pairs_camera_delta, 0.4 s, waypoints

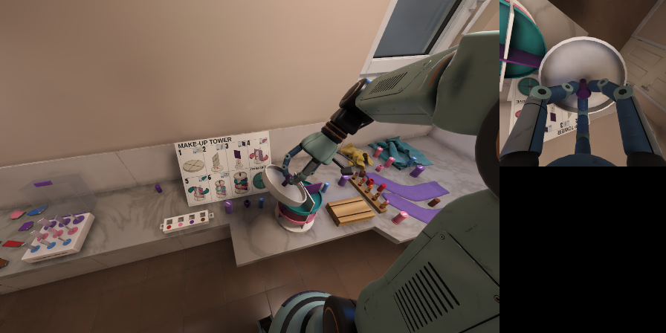R 123 32 492, -54 71 45, -79 -25 -55, 17, tips 0 -15 146, 15 9 146, -15 9 146. Base. Head -14 44. Camera 685, 0 -72 -70

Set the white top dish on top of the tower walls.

position x=-26 y=+7 z=+30 rotation rx=+4.8 ry=+29.6 rz=-7.9 grip=-15 thumb thumb_x=+0 thumb_y=+24 thumb_z=-15 index index_x=-30 index_y=-18 index_z=-23 middle middle_x=+30 middle_y=-17 middle_z=-23 | base forward=+0 left=+0 turn_left=+0.0
